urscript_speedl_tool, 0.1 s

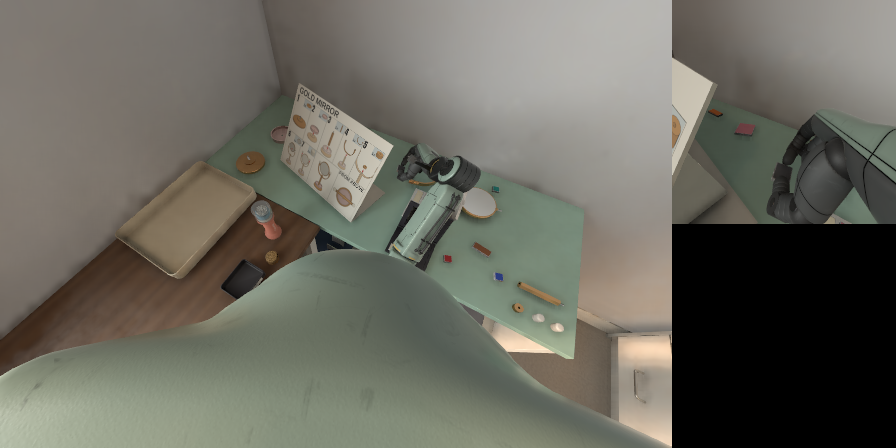R 224 592 534, -41 87 26, 37 -10 92, 10, tips 23 35 129, 24 74 131, 8 54 76, -13 52 67. Base. Camera 719, 0 88 48, 100 0 0

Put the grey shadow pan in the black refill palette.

speedl(in_tool([-0.026, -0.228, -0.041, -0.01, 0.03, 0.09]), a=5)
rq_move(255)
set_thumb([0.000, 0.000, 0.000])
set_index([0.000, 0.000, 0.000])
set_middle([0.000, 0.000, 0.000])
set_ring([0.000, 0.000, 0.000])
set_base([0.000, 0.000, 0.00])
